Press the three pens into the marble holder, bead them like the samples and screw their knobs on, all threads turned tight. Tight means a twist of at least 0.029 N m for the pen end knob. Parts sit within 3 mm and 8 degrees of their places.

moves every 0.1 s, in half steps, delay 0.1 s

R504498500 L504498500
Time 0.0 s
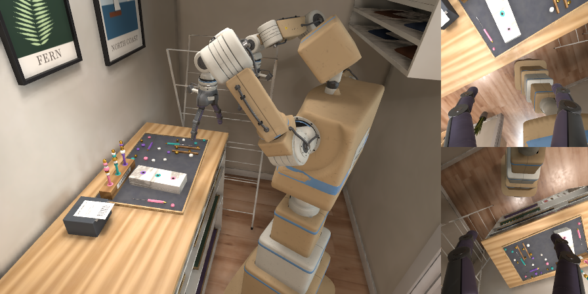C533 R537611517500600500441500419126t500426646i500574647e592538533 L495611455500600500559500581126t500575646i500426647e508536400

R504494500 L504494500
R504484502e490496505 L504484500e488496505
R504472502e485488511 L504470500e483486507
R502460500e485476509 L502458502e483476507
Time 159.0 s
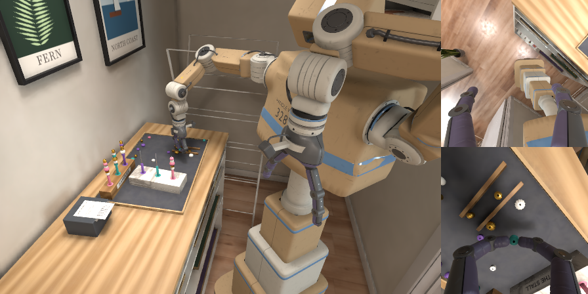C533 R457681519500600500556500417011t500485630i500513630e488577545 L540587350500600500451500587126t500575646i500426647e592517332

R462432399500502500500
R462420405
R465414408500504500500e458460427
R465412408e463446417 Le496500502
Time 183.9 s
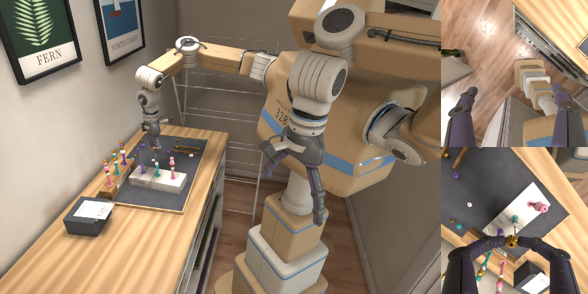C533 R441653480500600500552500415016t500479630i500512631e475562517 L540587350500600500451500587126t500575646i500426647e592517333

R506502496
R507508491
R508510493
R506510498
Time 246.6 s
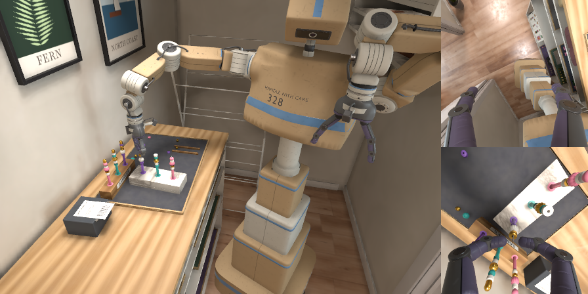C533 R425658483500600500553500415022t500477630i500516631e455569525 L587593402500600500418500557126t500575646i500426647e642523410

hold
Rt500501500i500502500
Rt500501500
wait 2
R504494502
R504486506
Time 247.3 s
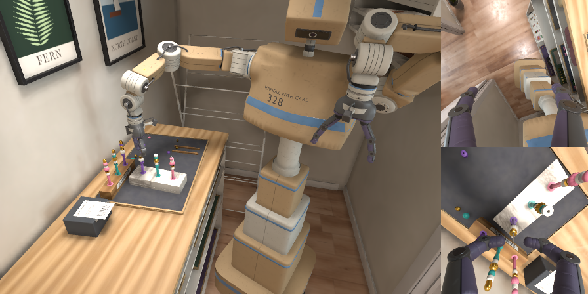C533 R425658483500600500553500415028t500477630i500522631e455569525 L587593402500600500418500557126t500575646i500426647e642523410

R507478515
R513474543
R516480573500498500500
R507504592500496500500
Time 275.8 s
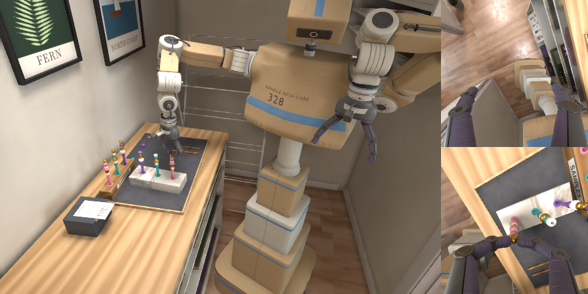C533 R458655476500600499421500561007t500487629i500511630e455563525 L588593402500600500418500557126t500575646i500426647e641523410

hold
R500526506t500522485i500466473
R500514506
R500504506
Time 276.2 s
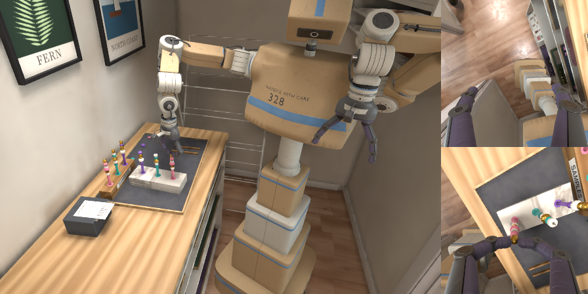C533 R458655476500600500421500561008t500488628i500512629e455563525 L588593401500600500418500557126t500575646i500426647e641523410

R500502506
hold
hold
hold
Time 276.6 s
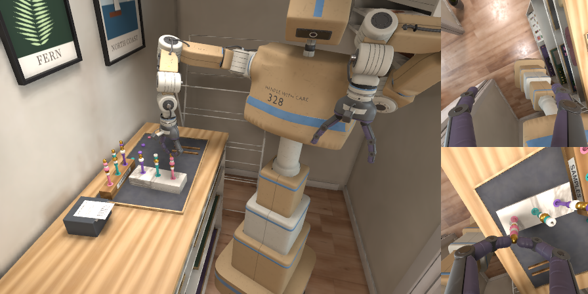C533 R458655476500600500421500561007t500487629i500511630e455563525 L588593401500600500418500557126t500575646i500426647e641523410

R502504504500544500500
R502504504500588500500
R502504502500602500500
R502504502500608500500
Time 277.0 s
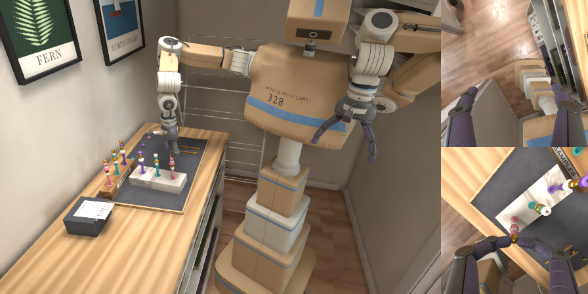C533 R458655476500600499461501592007t500488629i500511630e455565526 L587593401500600500418500557126t500575646i500426647e641523410

R502504504502606500500e501500492
R502504502502606500500
R502504502500604500500e502502494
R502504502500606500500t500522483i500466471e502500494
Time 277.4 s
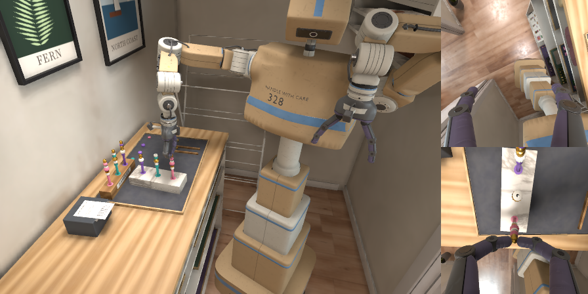C533 R458655476500600500539500592007t500488629i500511630e455565525 L588593401500600500418500557126t500575646i500426647e641523410

R502504502500606500500e502498494
R500504502500608500500
R500504502500606500500
R500504502500608500500e502500494
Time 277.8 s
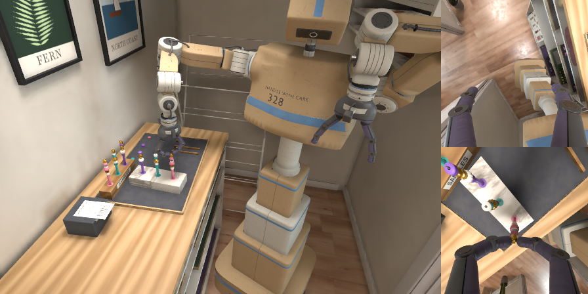C533 R458655476500600500593500537007t500488630i500511630e455566526 L588593401500600500418500557126t500575646i500426647e641523410

R502504502500606500500
R502504502500606500500
R500504504500608500500e502500494
R500504502500606500500
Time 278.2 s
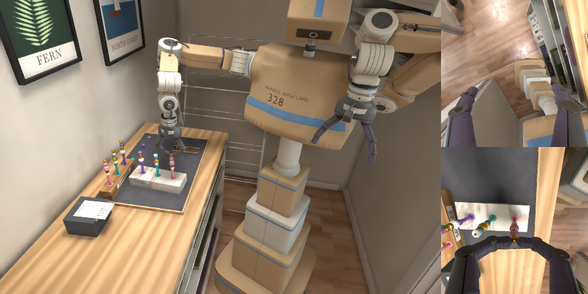C533 R458655476500600500591500459007t500488630i500511630e455565525 L588593401500600500418500557126t500575646i500426647e641523410

R500504502500608498500e502500494
R500504504500608498500
R500504504500606500500e502500494
R500504504500606500500
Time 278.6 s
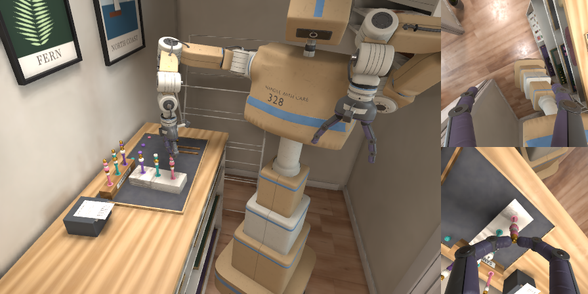C533 R458655476500600500533500406007t500488630i500511630e455564525 L588593401500600500418500557126t500575646i500426647e641523410

R500504504500604500500
R500504504500608500500e500506496
R500504504500608500500e502498494
R500504504500606500500
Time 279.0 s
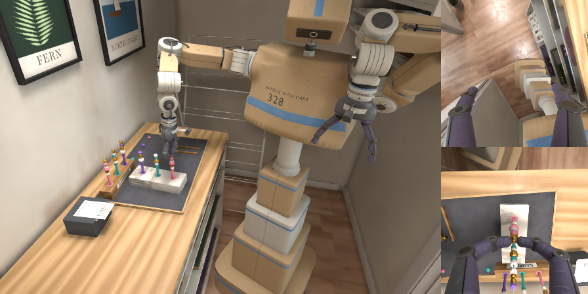C533 R458655476500600500457500410007t500488630i500511631e455565525 L588593401500600500418500557126t500575646i500426647e641523410

R500504504500608500500e500508496
R500504504500598500500
R502504504500560500500
R502504504500522500500
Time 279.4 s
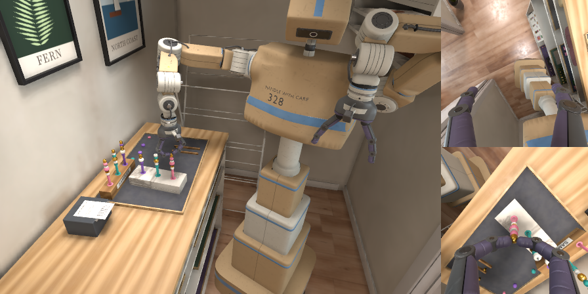C533 R458655476500600500411500455007t500488630i500511631e455566525 L588593401500600500418500557126t500575646i500426647e641523410

R500504504500506500500
hold
Ri500467472
R502502504t500511493i500481489
R502500504t500499500i500499500
Rt500498500i500502500
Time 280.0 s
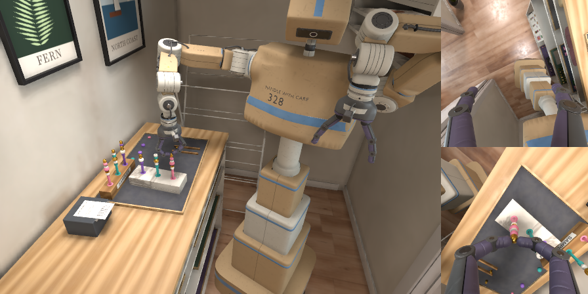C533 R458655476500600500409500457007t500487630i500511631e455566526 L588593401500600500418500557126t500575646i500426647e641523410

R502500504t500496500i500505500
R502498504t500494500i500508500
hold
R504494502500472500500t500498500i500503500
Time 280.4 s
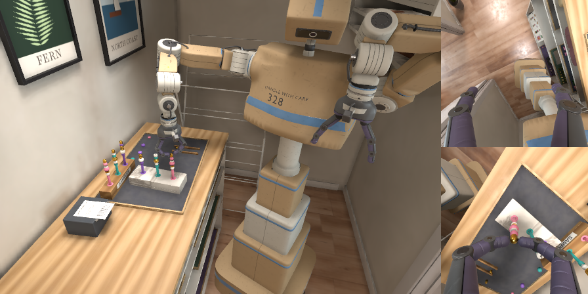C533 R458655476500600500409500457017t500482630i500516631e455566526 L587593402500600500418500557126t500575646i500426647e642523410

R504494502500428500500
R502496500500402500500t500501500e503490492
R502498500500394500500
R502498502500394500500
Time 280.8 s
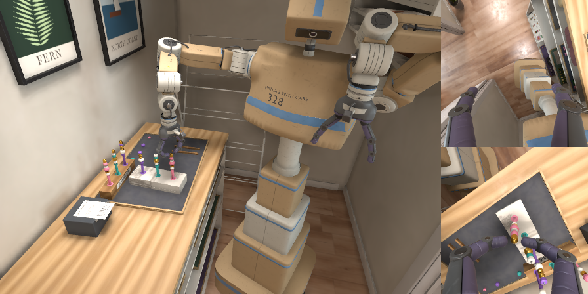C533 R458655476500600500446500416020t500482630i500518631e455564525 L587593402500600500418500557126t500575646i500426647e641523410

R504498502500396500500e504486494
R504496502500396500500
R502496502500396500500
R502496500500396500500
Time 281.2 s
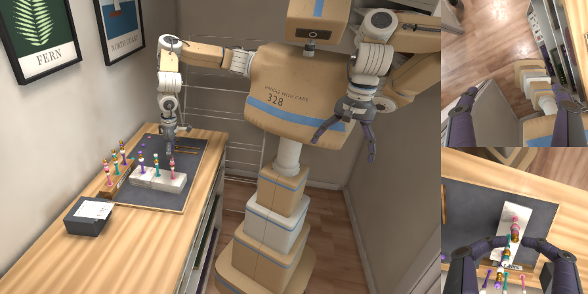C533 R458655476500600500522500402019t500482630i500518631e456562525 L587593402500600500418500557126t500575646i500426647e641523410

R502496502500394500500e505486492
R502498502500394500500
R502498502500394500500
R502496502500394500500e500502496
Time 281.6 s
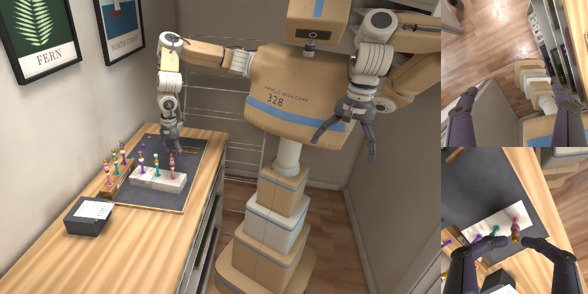C533 R458655476500600500586500448019t500482630i500518631e456560524 L587593402500600500418500557126t500575646i500426647e641523410

R502496502500396500500
R504498502498398500500
R504498502498394500500e500504498
R502496502500394502500
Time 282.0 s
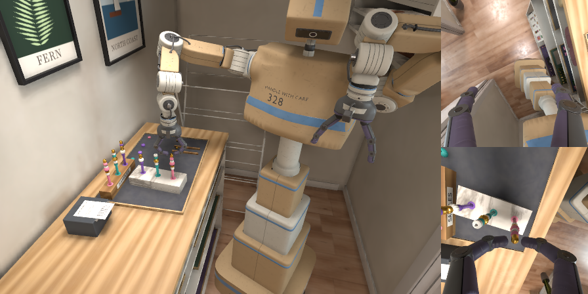C533 R458655476500600500599500516019t500482630i500518631e456560524 L587593402500600500418500557126t500575646i500426647e641523410

R502496500500394502500
R502498500500394500500e500504496
R502498502500396500500
R502498502500396500500
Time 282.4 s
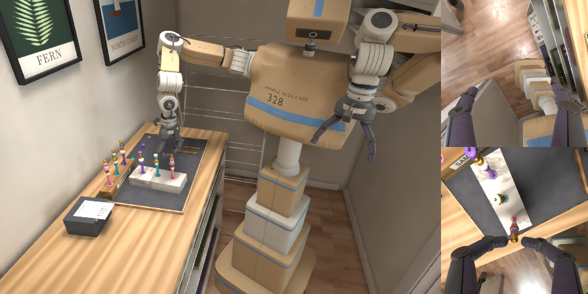C533 R458655476500600500549500587019t500482630i500518631e456560524 L587593401500600500418500557126t500575646i500426647e641523410

R502496502500396500500e500504496
R502496502500394500500
R502498502498394500500
R504496502498392500500e500504498
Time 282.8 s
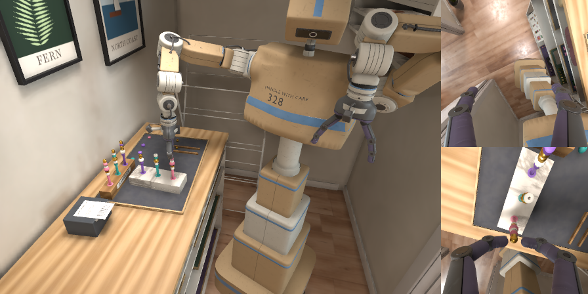C533 R458655476500600500471500596019t500482630i500518631e456560524 L587593402500600500418500557126t500575646i500426647e642523410

R504496502500396500500
R502498502500396500500
R502498500500394500500
R502496500500394500500e502500494
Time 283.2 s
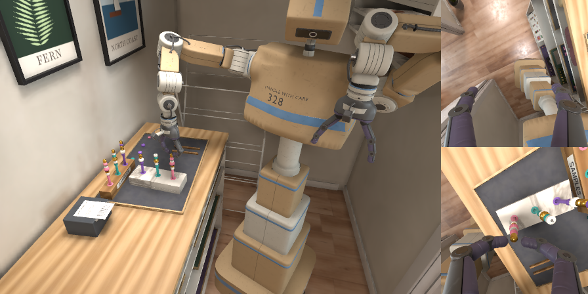C533 R458655476500600500411500546019t500482630i500518631e456559524 L587593402500600500418500557126t500575646i500426647e641523410

R502496502500396500500
R502498502500424500500
R502496502498466500500
hold
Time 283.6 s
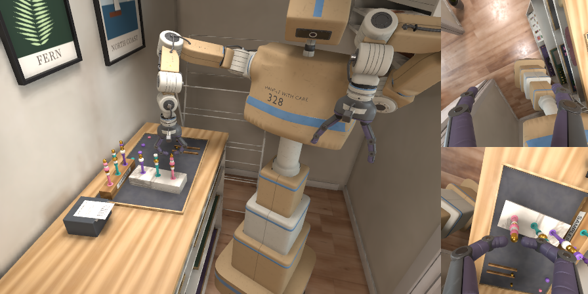C533 R458655476500600500401500484019t500482630i500518631e456559524 L587593402500600500418500557126t500575646i500426647e641523410

hold
hold
R504498500
hold
hold
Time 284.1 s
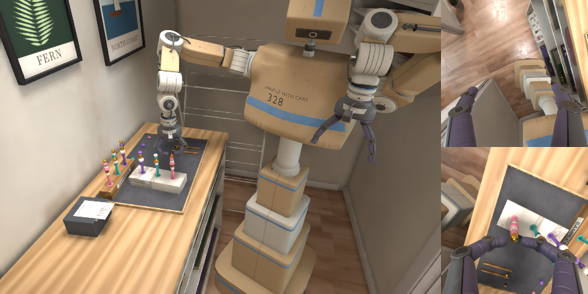C533 R458655476500600500402500483019t500482630i500518631e456559524 L587593402500600500418500557126t500575646i500426647e641523410

hold
Rt500504500i500495500
hold
Rt500504500i500495500
Rt500503500i500495500
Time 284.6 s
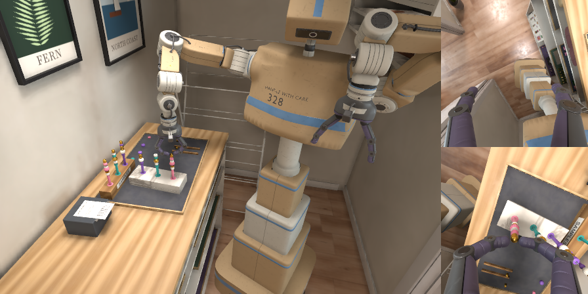C533 R458655476500600500402500483011t500486630i500513631e456559524 L587593402500600500418500557126t500575646i500426647e641523410

Rt500503500i500495500
Rt500503500i500495500
Rt500502498i500494496
Rt500511492i500481486
R502498500t500519485i500471475
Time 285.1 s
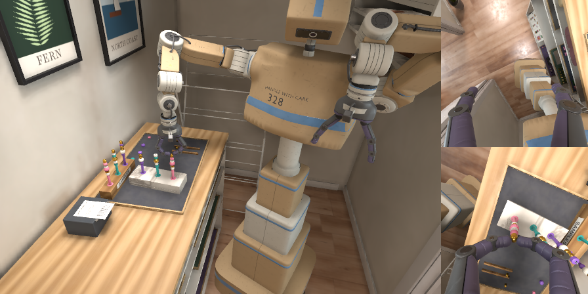C533 R458655476500600500402500483007t500487630i500511631e456559524 L587593402500600500418500557126t500575646i500426647e641523410

Rt500522483i500468471
Rt500523482i500467470
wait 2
Ri500466469
hold
R502500502
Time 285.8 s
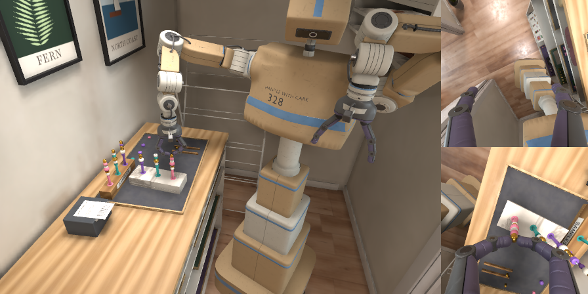C533 R458655476500600500401500483007t500488630i500511631e456559524 L587593402500600500418500557126t500575646i500426647e641523410

R502506502
R502512504
R502520504
R502526502
R500528504502500500500
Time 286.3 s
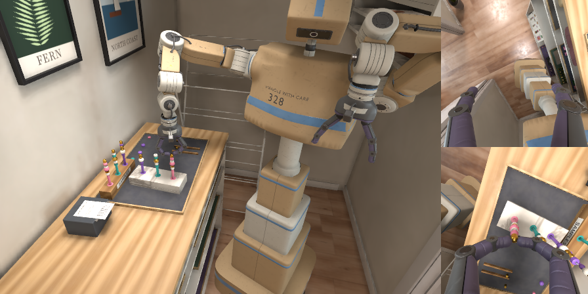C533 R458655476500600499401500483007t500488629i500512630e456559524 L588593402500600500418500557126t500575646i500426647e641523410

hold
R500520506t500522485i500465472
R502506506
R502500504502524500500
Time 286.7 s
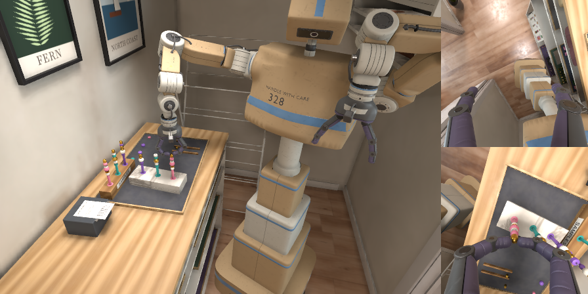C533 R458655476500600500401500483007t500488629i500512630e456559524 L588593401500600500418500557126t500575646i500426647e641523410

R502502504500566500500
R502502504500596500500
R504502504500602500500
R502504502500606500500t500523482i500466469
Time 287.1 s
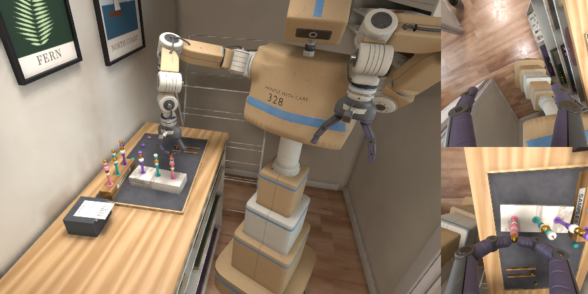C533 R458655476500600500410500543007t500488630i500511631e456562525 L587593402500600500418500557126t500575646i500426647e641523410

R502504502500606500500
R502504502500606500500
R502504502500604500500e500508496
R502504502500608500500
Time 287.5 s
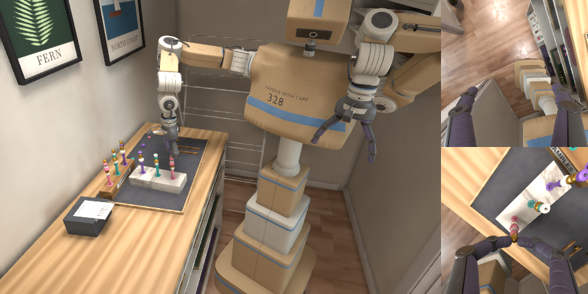C533 R458655476500600500468500595007t500488630i500511631e455564525 L587593402500600500418500557126t500575646i500426647e641523410

R502504502500608500500
R502504502500606500500e500502496
R502504504500606500500
R502504502500606500500
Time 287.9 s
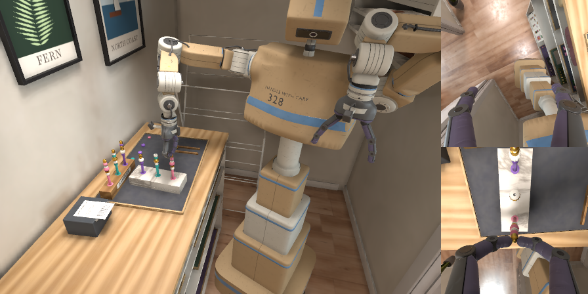C533 R458655476500600500546501589007t500488630i500511631e455565525 L587593401500600500418500557126t500575646i500426647e641523410

R502504502500606498500e500504498
R500504502500606498500e503494492
R502502504502606500500
R502502504502606500500
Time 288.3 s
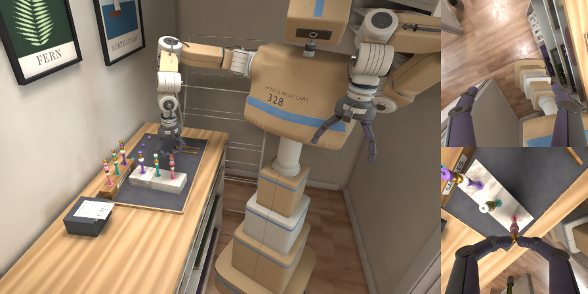C533 R458655476500600500595500530007t500488630i500511631e455565525 L587593402500600500418500557126t500575646i500426647e641523410

R502504502500606500500e500500498
R502502502500606500500
R502502504500608500500e500502498
R502502504500608500500
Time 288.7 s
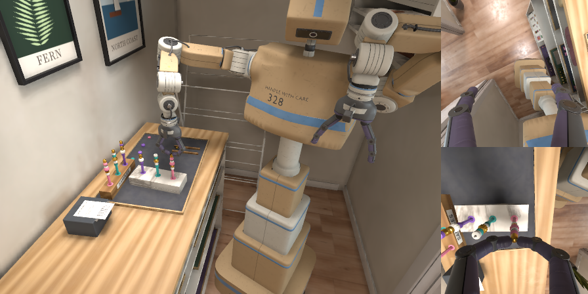C533 R458655476500600500588500452007t500488630i500511631e455565525 L587593402500600500418500557126t500575646i500426647e641523410

R502502504500606500500e502500494
R502502502500606500500
R502502502500606500500
R502502504500606498500e502502494
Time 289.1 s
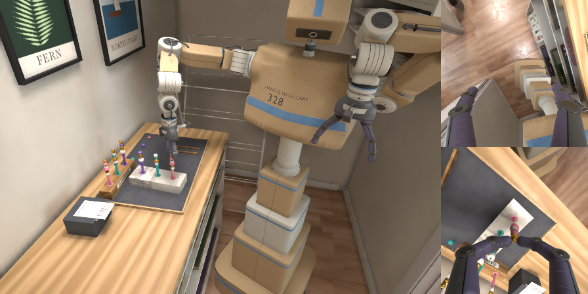C533 R458655476500600500528500404007t500488630i500511631e455565525 L587593401500600500418500557126t500575646i500426647e641523410

R502502504500606500500e503492492
R502502502500608500500
R502502502500608500500
R502502504500606500500
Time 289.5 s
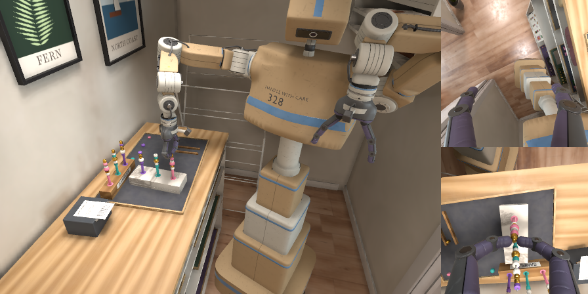C533 R458655476500600500451500413007t500488630i500511631e455565525 L587593401500600500418500557126t500575646i500426647e641523410

R502502504500608500500e498512500
R502502502500582500500
R502502502500540500500
hold
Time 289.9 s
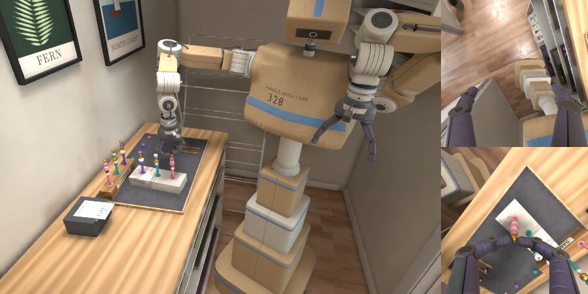C533 R458655476500600500411500454007t500488630i500511631e455567526 L587593402500600500418500557126t500575646i500426647e641523410

hold
R502500502t500518487i500472479
R502498502t500507496i500489494
Rt500499500i500501500
Rt500497500i500503500
Rt500495500i500506500
R504498502500494500500t500494500i500507500
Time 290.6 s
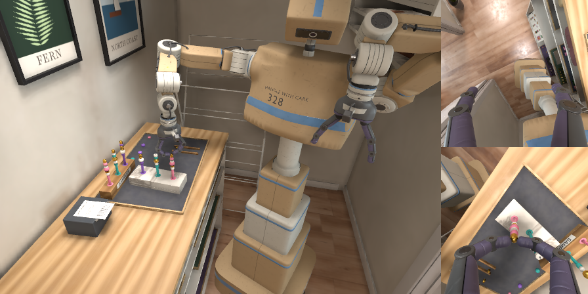C533 R458655476500600500411500454012t500485630i500514631e455567526 L587593402500600500418500557126t500575646i500426647e641523410

R504496502500456500500t500497500
R502496502500416502500i500502500e503488492
R502498502498398502500
R502498502500396500500
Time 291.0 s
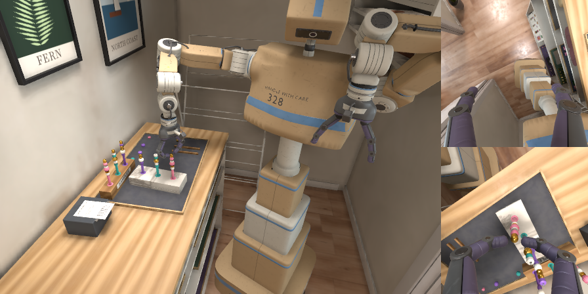C533 R458655476500600500446500416019t500482630i500518631e455565526 L587593402500600500418500557126t500575646i500426647e642523410

R502496502500394500500
R502496500500396500500e504486494
R502496502500396500500
R504496502500396500500
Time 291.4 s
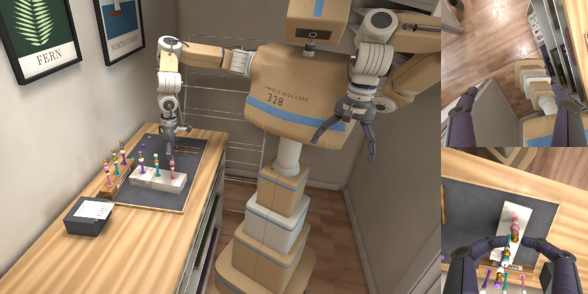C533 R458655476500600500522500402019t500482630i500518631e455563525 L587593402500600500418500557126t500575646i500426647e641523410

R504498502500394500500
R502498502500394500500e505486490
R502496500500396500500
R504496500500394500500
